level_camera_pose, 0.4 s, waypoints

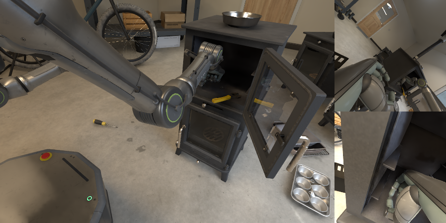R 190 415 797, -11 97 19, 60 -9 79, 1, tips 21 41 128, 22 68 131, 8 53 83, -12 49 74, -26 48 67. L -218 319 808, 81 0 -59, -59 -1 -81, 19, tips 20 -30 128, 20 -82 130, 7 -51 88, -12 -48 78, -26 -47 71. Camera 921, 2 59 81, 100 -3 0
R548604449489597519560491579001t500500500i500500500m500500500r500500500l500500500 L445580452581500441441499419019t500500500i500500500m500500500r500500500l500500500

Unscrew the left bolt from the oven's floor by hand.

R547604449489597519560491579000t497510496i503490495 L445580452581500441441499419020r500500499l500500499
